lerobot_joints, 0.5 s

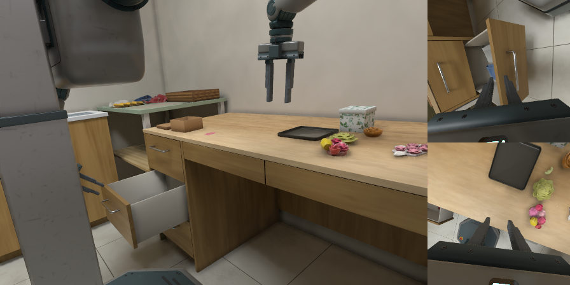R joints 97 44 -104 118 91 -74 64, 527 -181 893, 1 8 -100, 17 -98 -8, 50. L joints 1 69 -115 94 -76 -76 64, 119 513 537, 76 -3 -65, -65 3 -76, 29. Torso joints 666. Base. Camera -164 -670 962, 62 75 -23, 75 -65 -9
{"right_j1.pos": 97.0, "right_j2.pos": 43.7, "right_j3.pos": -104.2, "right_j4.pos": 118.3, "right_j5.pos": 91.0, "right_j6.pos": -74.5, "right_j7.pos": 64.2, "right_grip.pos": 39, "left_j1.pos": 1.0, "left_j2.pos": 68.5, "left_j3.pos": -114.9, "left_j4.pos": 94.4, "left_j5.pos": -76.1, "left_j6.pos": -76.1, "left_j7.pos": 64.4, "left_grip.pos": 23, "t1.pos": 666.2, "forward.pos": 0.0, "left.pos": 0.0, "turn_left.pos": 0.0}

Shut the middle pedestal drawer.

{"right_j1.pos": 97.0, "right_j2.pos": 43.6, "right_j3.pos": -104.2, "right_j4.pos": 118.2, "right_j5.pos": 91.0, "right_j6.pos": -74.5, "right_j7.pos": 64.1, "right_grip.pos": 39, "left_j1.pos": -4.3, "left_j2.pos": 54.8, "left_j3.pos": -112.9, "left_j4.pos": 70.4, "left_j5.pos": -76.3, "left_j6.pos": -81.3, "left_j7.pos": 75.5, "left_grip.pos": 23, "t1.pos": 665.8, "forward.pos": 0.0, "left.pos": 0.0, "turn_left.pos": 0.0}
